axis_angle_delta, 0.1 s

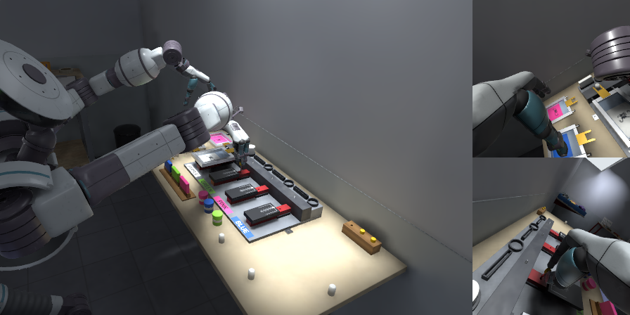R 856 106 957, 1 -14 -99, -2 -99 14, 3, tips 22 41 154, 25 72 155, 9 55 78. L 824 434 1124, 1 0 -100, -100 0 -1, 119, tips 22 14 152, 30 -130 154, 6 -130 154. Base. Camera 189 -933 1616, 47 75 -46, 86 -51 4

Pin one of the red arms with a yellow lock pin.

right position: -0.1 0.0 -0.1; rotation: -0.44 -0.71 0.55 0.1; gripper: 0.0; thumb: 0.1 0.8 -0.2; index: 0.1 -0.8 -0.3; middle: 0.0 0.0 0.0
left position: 0.0 0.0 -0.1
base: 0.0 0.0 0.0
